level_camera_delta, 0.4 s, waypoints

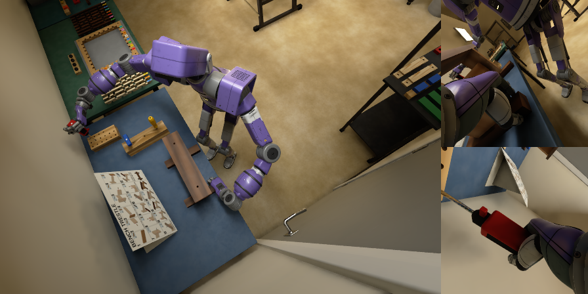R -872 1060 526, -71 1 -71, 71 -3 -71, 2, tips 15 36 122, 21 59 123, 4 48 122, -12 51 121. L -102 1289 266, -28 96 6, 48 20 -85, 38, tips 14 -20 124, 20 -73 126, 3 -74 126, -14 -75 122. Base. Camera 2111, -6 93 36, 100 6 0

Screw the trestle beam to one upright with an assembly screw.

R499502502501500501498t501507498i500493498m501497498r500501500 L500500500501500500485t507450476i500532489m501520492r501507499 B500500500
